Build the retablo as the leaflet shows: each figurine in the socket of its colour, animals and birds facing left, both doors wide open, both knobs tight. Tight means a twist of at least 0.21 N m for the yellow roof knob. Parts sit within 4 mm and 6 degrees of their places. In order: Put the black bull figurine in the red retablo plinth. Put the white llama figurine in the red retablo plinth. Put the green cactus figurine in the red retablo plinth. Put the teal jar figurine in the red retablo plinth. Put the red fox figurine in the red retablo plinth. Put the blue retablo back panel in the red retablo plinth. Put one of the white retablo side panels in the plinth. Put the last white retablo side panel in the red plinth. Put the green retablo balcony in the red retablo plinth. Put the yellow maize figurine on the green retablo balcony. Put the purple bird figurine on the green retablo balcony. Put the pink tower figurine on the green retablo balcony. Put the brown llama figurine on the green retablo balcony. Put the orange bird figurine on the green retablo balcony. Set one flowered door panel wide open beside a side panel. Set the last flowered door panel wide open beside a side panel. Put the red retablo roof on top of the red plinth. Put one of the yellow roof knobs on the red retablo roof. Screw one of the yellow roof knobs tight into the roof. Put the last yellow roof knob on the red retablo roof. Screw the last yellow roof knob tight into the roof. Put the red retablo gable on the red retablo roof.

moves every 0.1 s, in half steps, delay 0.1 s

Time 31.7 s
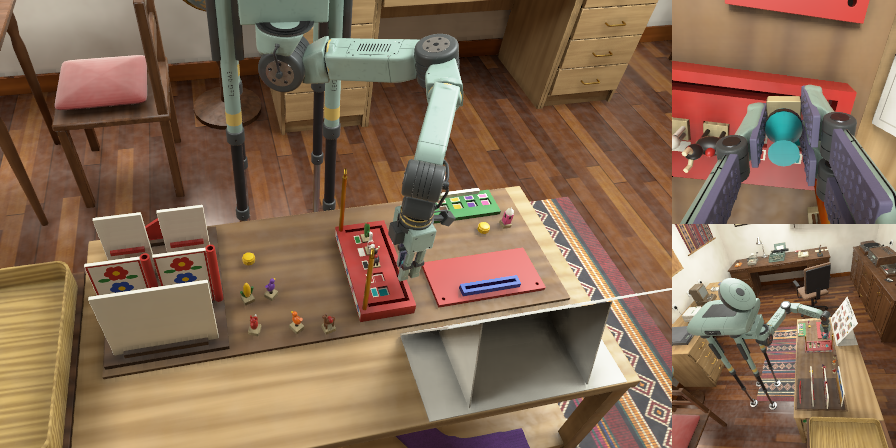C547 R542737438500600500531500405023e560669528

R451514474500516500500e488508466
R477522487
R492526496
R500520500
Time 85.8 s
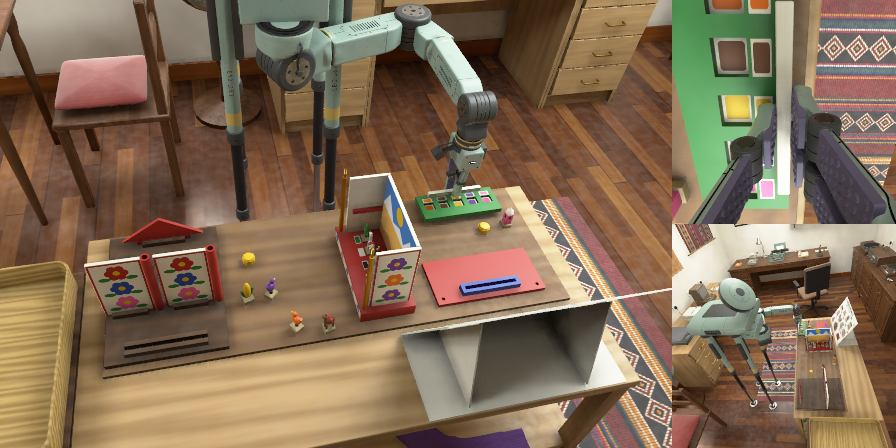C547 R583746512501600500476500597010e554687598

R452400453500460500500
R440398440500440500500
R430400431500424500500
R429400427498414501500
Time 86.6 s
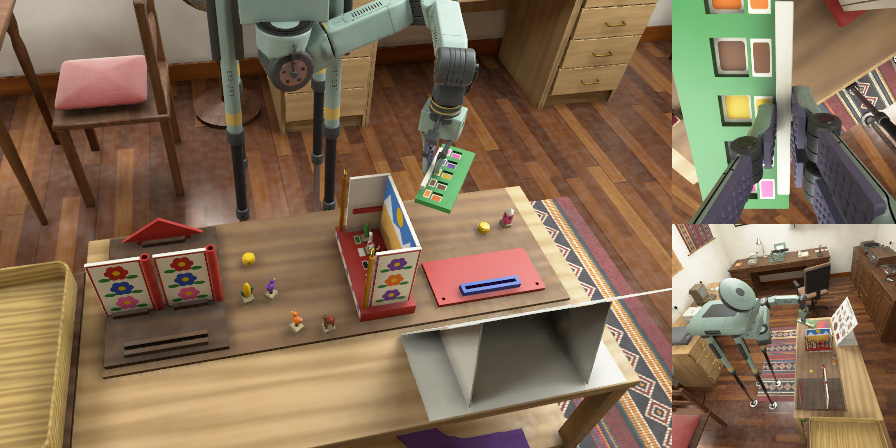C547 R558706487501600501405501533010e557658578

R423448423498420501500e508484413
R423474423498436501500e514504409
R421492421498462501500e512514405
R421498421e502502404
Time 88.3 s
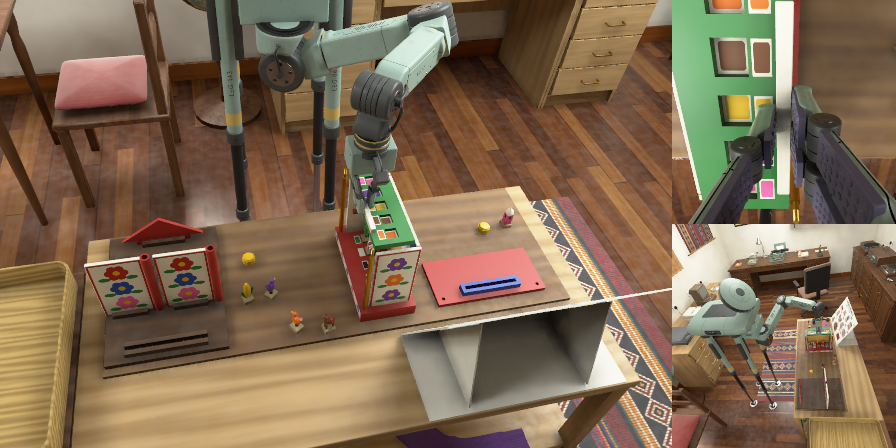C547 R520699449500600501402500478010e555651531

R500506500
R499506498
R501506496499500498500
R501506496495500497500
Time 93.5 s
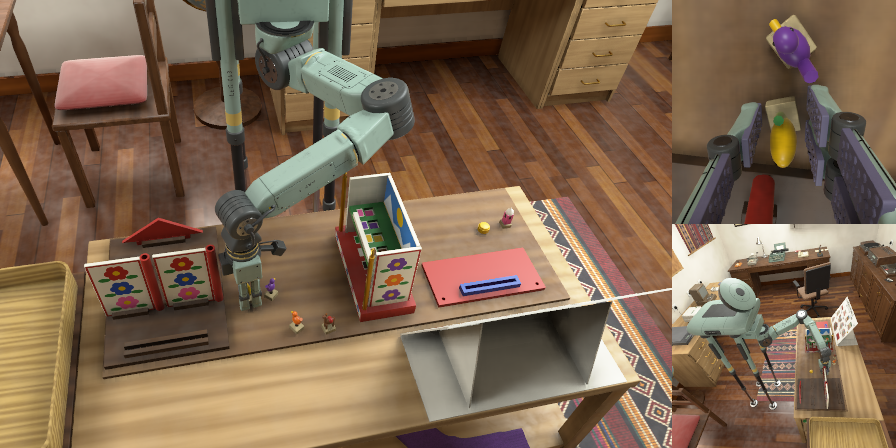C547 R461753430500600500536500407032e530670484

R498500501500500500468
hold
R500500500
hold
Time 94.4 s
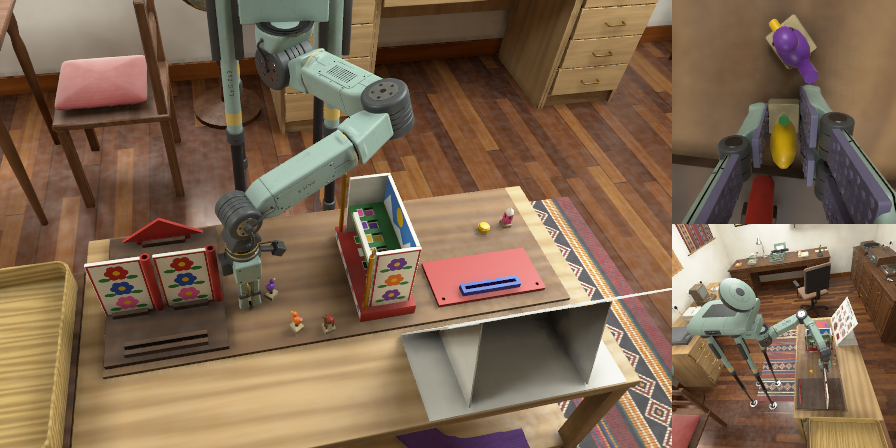C547 R461753430500600500536500407021e530670484

R500466500
R503438501
R507414502500504500500e506464517
R526400508500520500500e519460532
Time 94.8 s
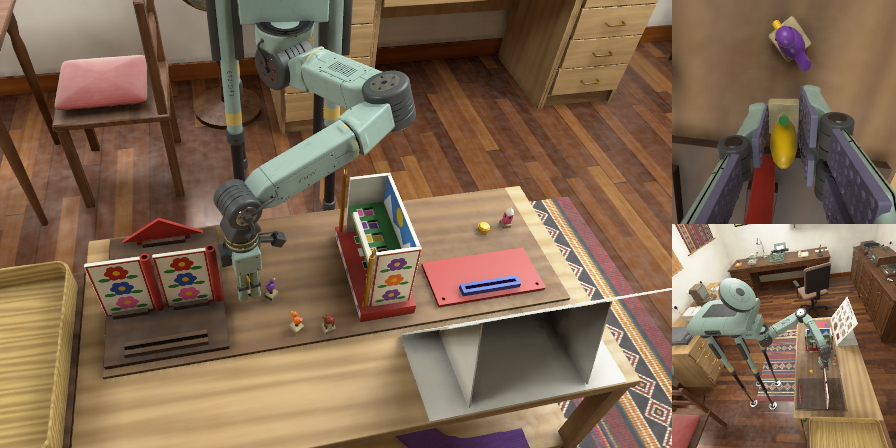C547 R461744430500600500535500406021e530666485

R549394515500536500500e532460546
R573400524500552500500e545468559
R592406530502566499500e555478570
R606420534502576499500e559492575
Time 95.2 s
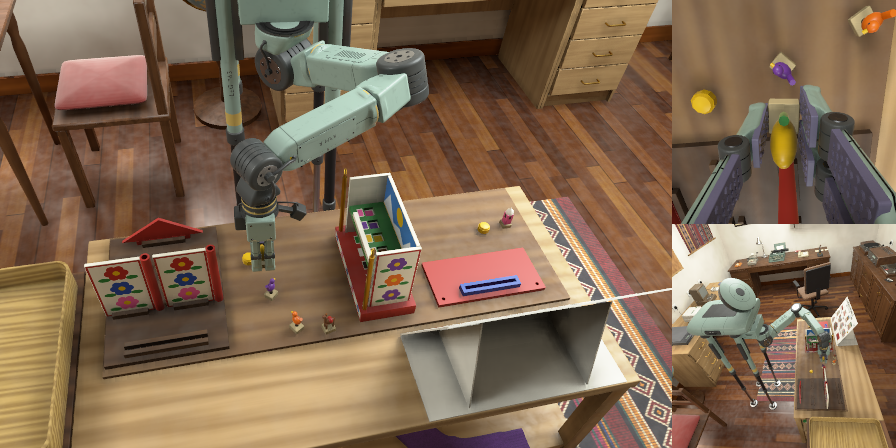C547 R476720434499600499500499400021e540657499

R611438534502580499500
R615464535501582497500
R620486536501586497500
R622498537501588497500
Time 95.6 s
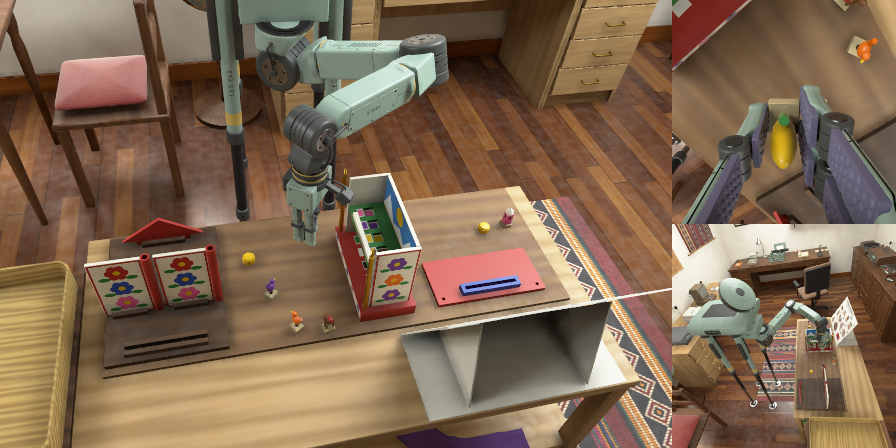C547 R496711441500600499451499413021e549658510

R618500536502584499500
R611502536502580499500
R606504532499576498500e526512569
R582518525499560498500e517504556
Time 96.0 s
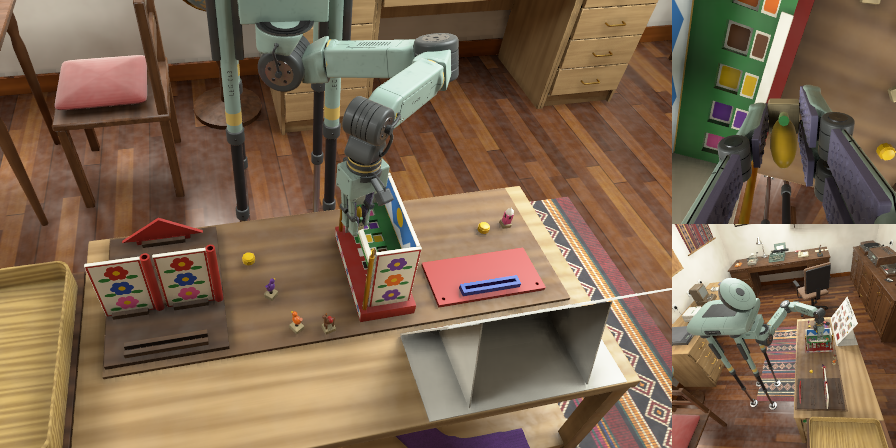C547 R520711448499600500410499455021e558666526

R552532516501538497500
R525540506502520499500
R509536501
R500522500
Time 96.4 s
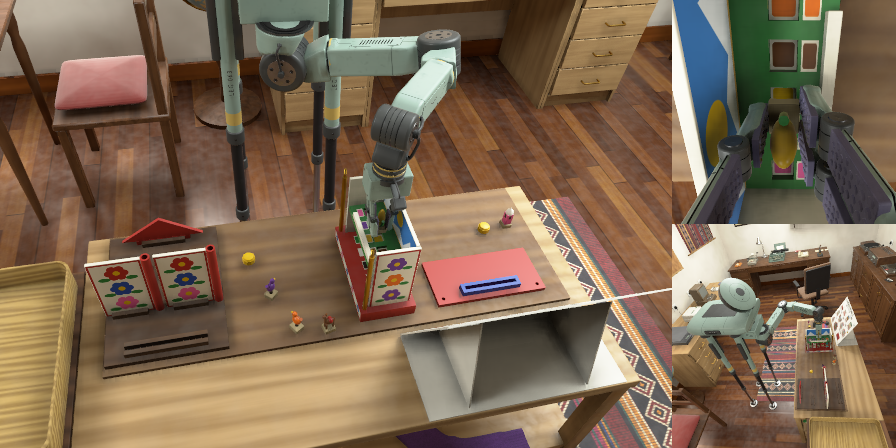C547 R530718451500600500402500479021e561669534

hold
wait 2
R500502500
R500506500
R500510500
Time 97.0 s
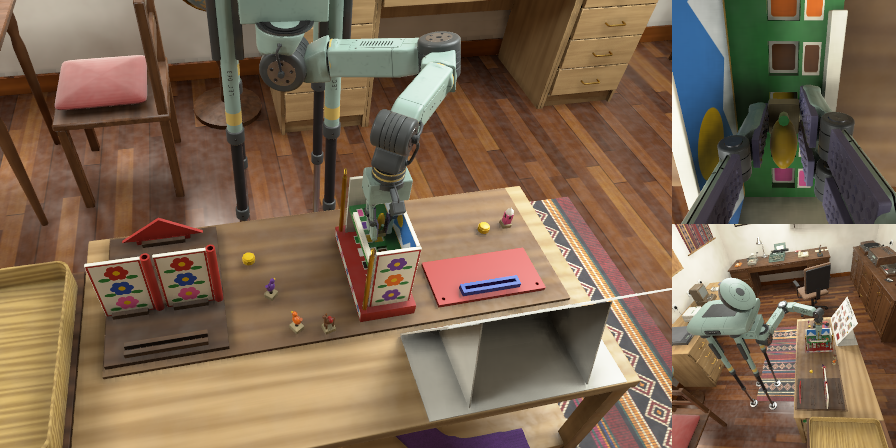C547 R530720451500600500402500478021e562670534

R500512500
R500512500
R500512500
R500512500
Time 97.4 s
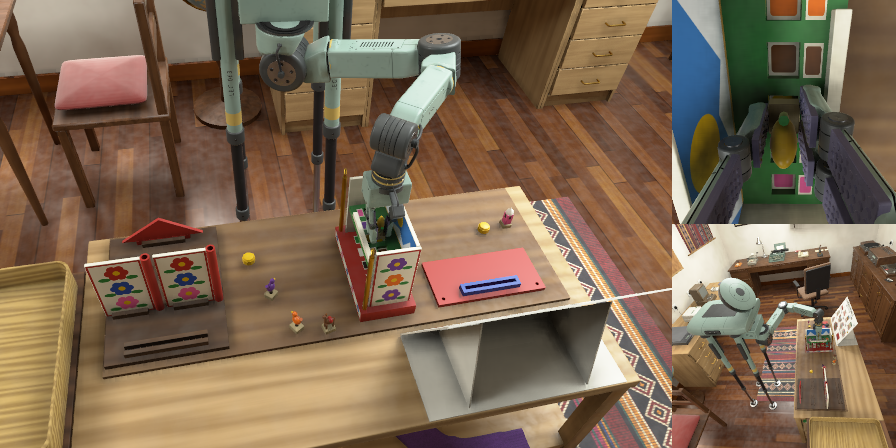C547 R530722451500600500402500478021e562671535

R500510500
R501510502
R501508502
hold
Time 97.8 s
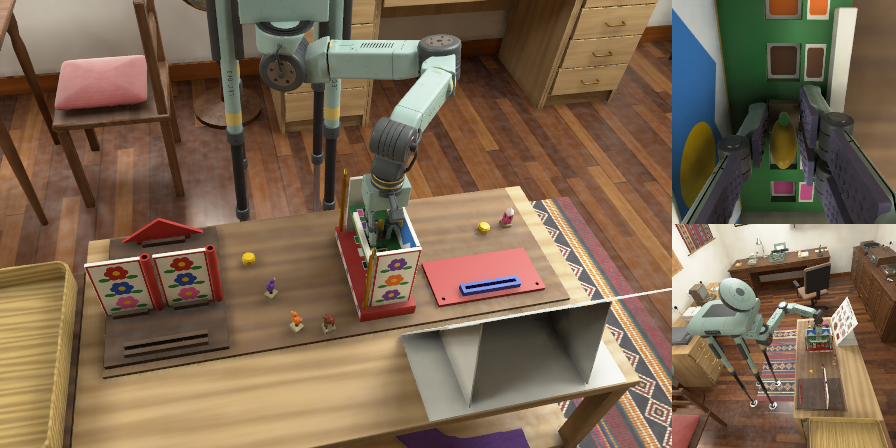C547 R530724451500600500402500478021e562672535

hold
R500502500500500500515
R500496500500500500506
R500484500
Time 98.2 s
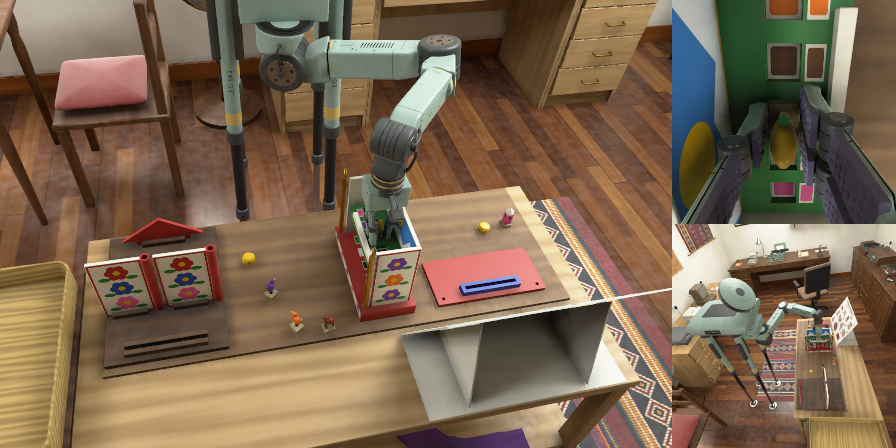C547 R530724451500600500402500479022e562672535

R502466499
R500442500
R497426499
R481432494500506500500
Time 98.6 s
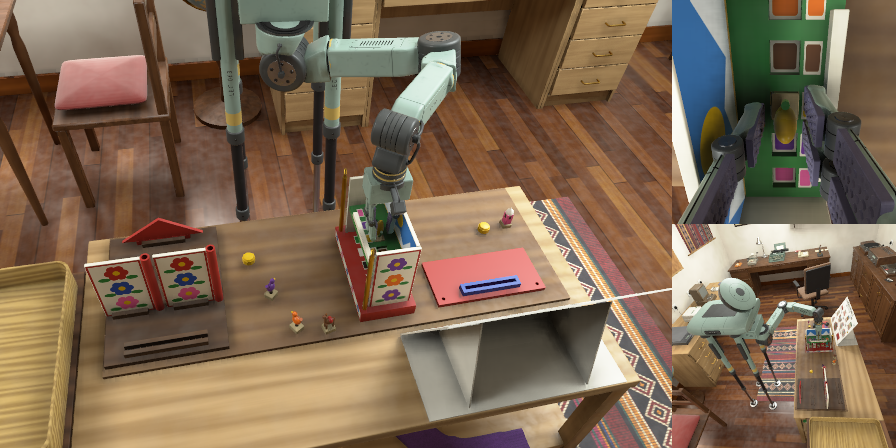C547 R530717451500600500402500478028e562669535

R462454488500514500500
R434478480502526499500
R410492471500536500505
R396502466500542500500
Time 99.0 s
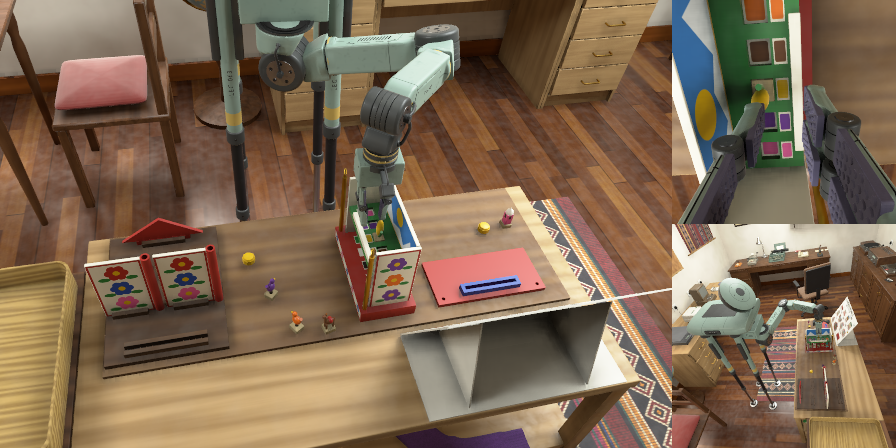C547 R520707448500600500400500491028e558663526

R384508463500544500500
R385526465500544500500
R387548464500546500500
R396570468501542502500
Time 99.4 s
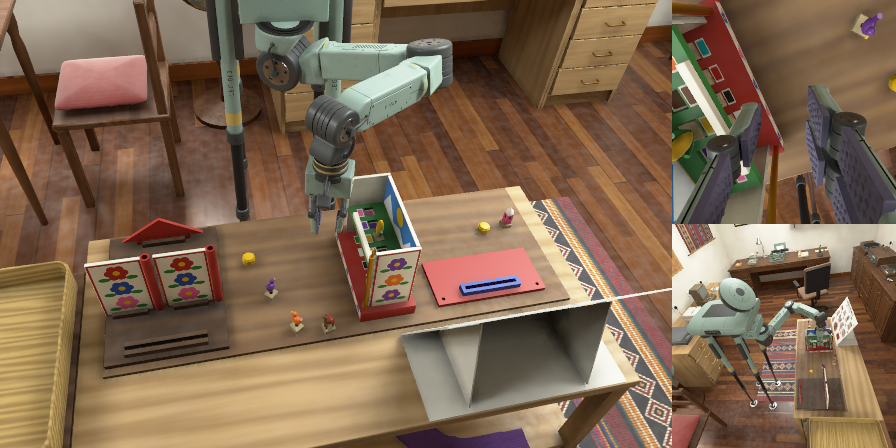C547 R496710441501600500403501523033e550664508

R401584470499538503500e462548426
R415594474498534501500e466554436
R434592478498526501500
R458572487499516503500
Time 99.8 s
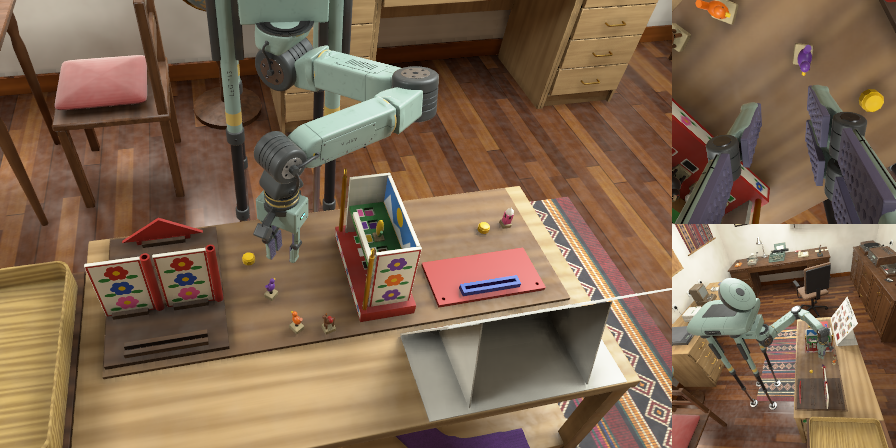C547 R479725435501600500411500546033e544672497

R483546493499508503500
R497520499498502501500
R500508500
hold
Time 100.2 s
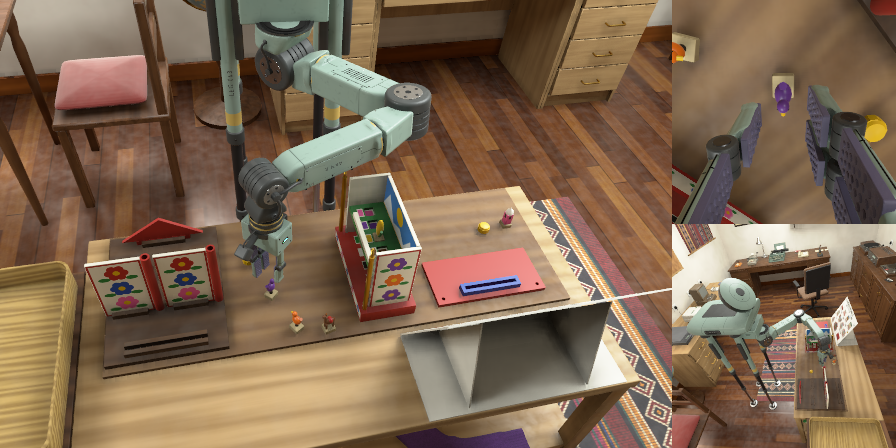C547 R473736433500600500415500553033e541677493

hold
R502524499
R504548499502498499500
R502562499
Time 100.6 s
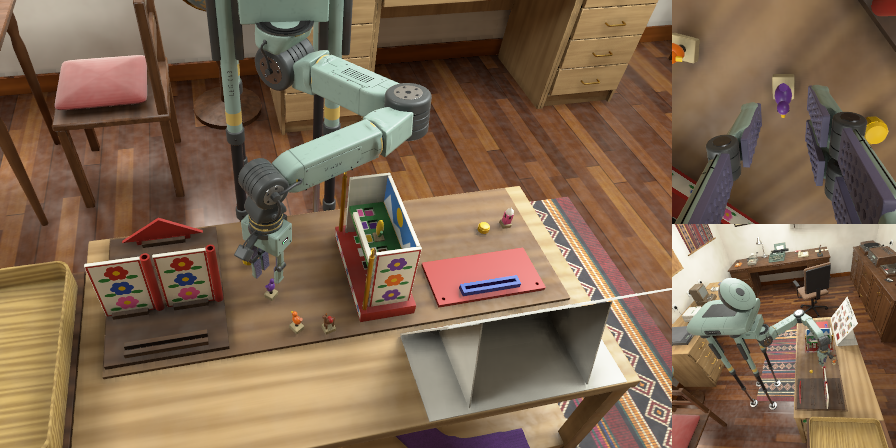C547 R473738433500600500415500553033e541678493

R500558500
R500548500
R500534500
R500522500
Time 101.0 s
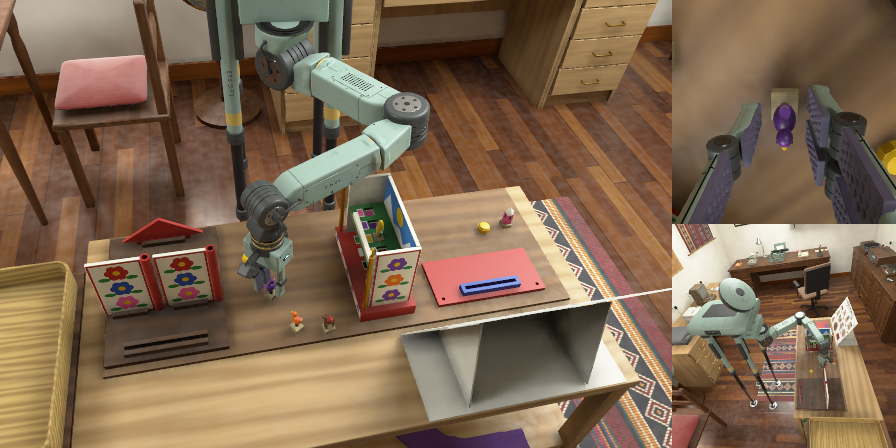C547 R473751433500600501415500552033e541684492

R500512500
hold
hold
R500500500500500500468
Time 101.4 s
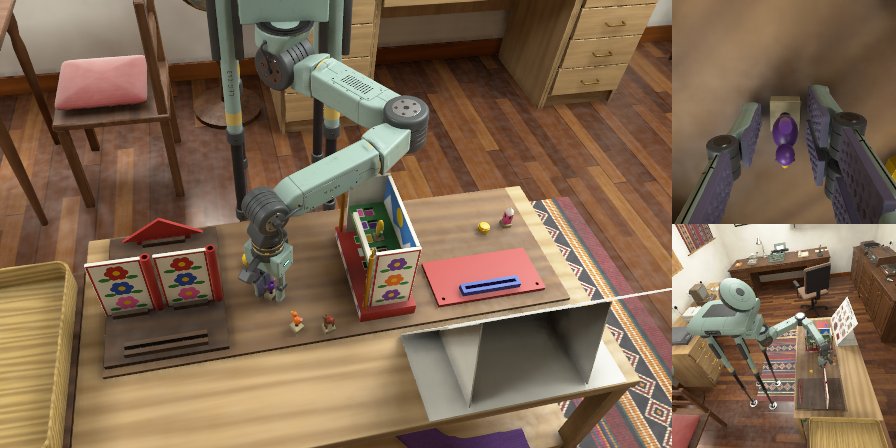C547 R473753433500600501415500552033e541685492

hold
hold
hold
hold
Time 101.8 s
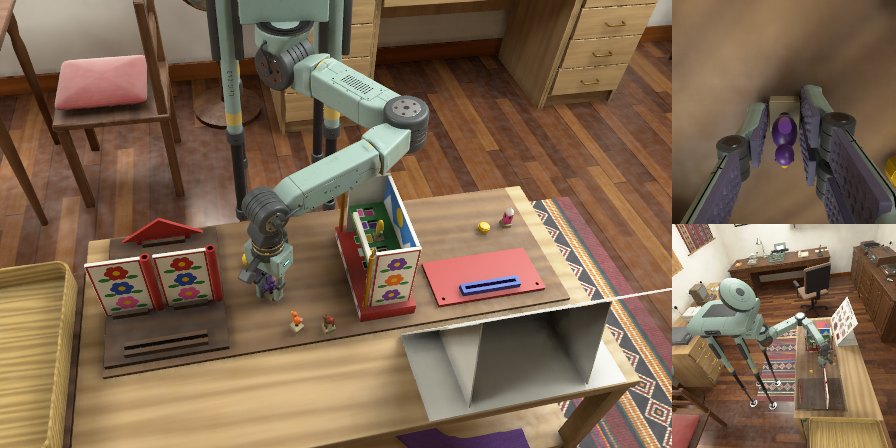C547 R473753433500600501415500552022e541685492

hold
hold
hold
R500488500
R503470501
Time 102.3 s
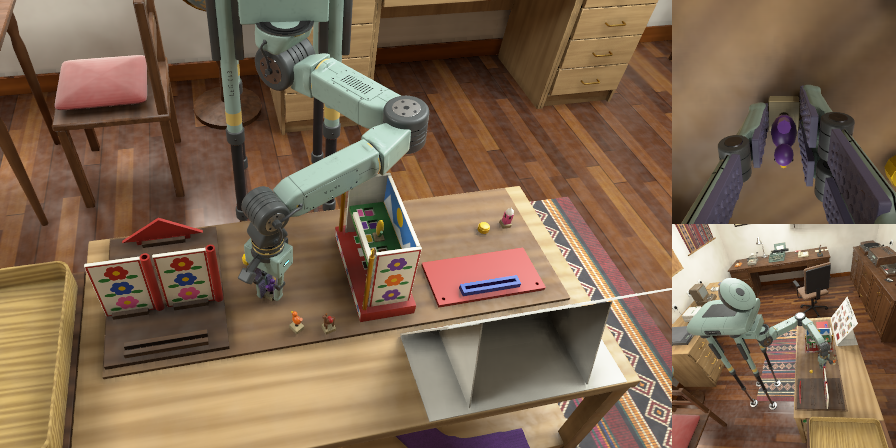C547 R473753433500600501415500552021e541685492

R513444506500496500500
R526422514500490500500
R549410526500480500500
R568408534500472500500e542462562
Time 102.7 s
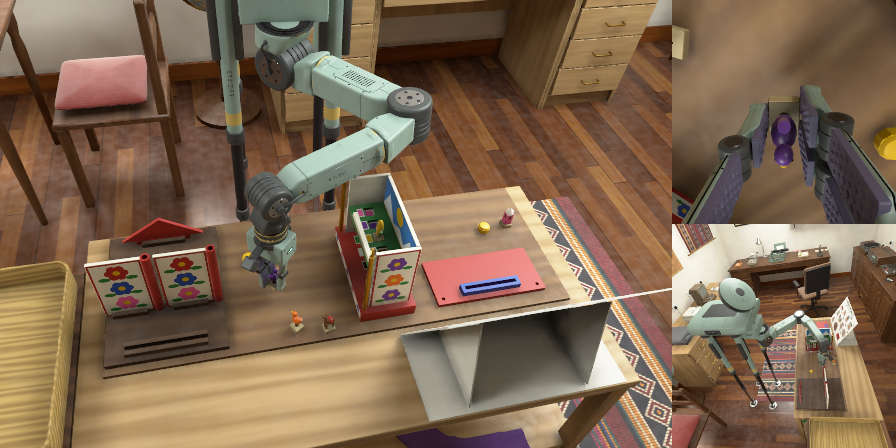C547 R476742435500600500413500549021e543679495

R581410540500466500500e543462572
R587412545503464501500
R589420546503464501500
R596426548502462499500
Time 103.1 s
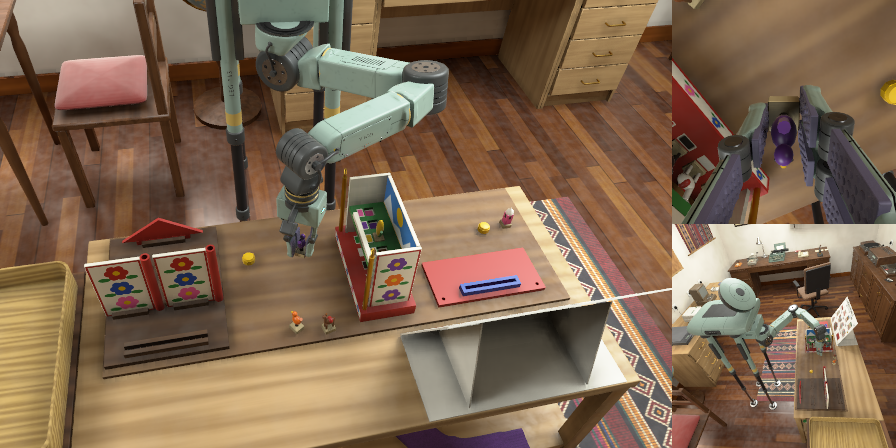C547 R491723442500600500404500529021e552671509

R601446550502460499500
R602468552502458499500
R600486551502460499500
R589498544502464499500
